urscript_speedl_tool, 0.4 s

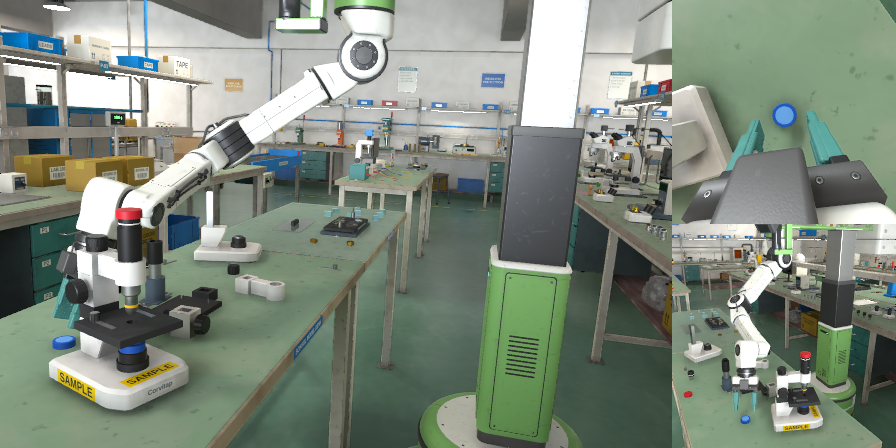R -466 370 929, -24 93 -26, -73 0 68, 58. Base. Camera 422, 1 19 98, 100 -5 0

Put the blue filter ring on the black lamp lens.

speedl(in_tool([0.002, -0.003, 0.069, -0.01, 0.01, -0.03]), a=5)
rq_move(165)
set_base([0.000, 0.000, 0.000])
